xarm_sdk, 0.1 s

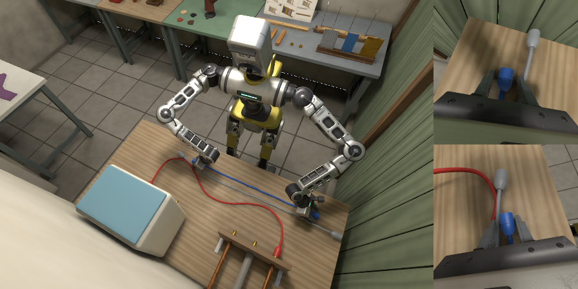R 364 -206 28, -3 -58 -81, -100 6 0, 39. L 399 450 23, 2 63 -78, 100 -3 0, 49. Base. Camera 807 225 1172, -44 -28 -86, -41 91 -8
right.set_servo_cartesian([364.1, -206.0, 27.8, -180.0, -35.8, -93.3])
right.set_gripper_position(300)
left.set_servo_cartesian([399.3, 450.4, 22.5, -179.9, -38.9, 88.5])
left.set_gripper_position(377)
base.move(0.0, 0.0, 0.0)

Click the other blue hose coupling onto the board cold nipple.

right.set_servo_cartesian([364.1, -206.0, 24.8, -180.0, -35.8, -93.3])
left.set_servo_cartesian([399.3, 450.4, 18.5, -179.8, -38.9, 88.4])
base.move(-0.1, 0.0, 0.0)
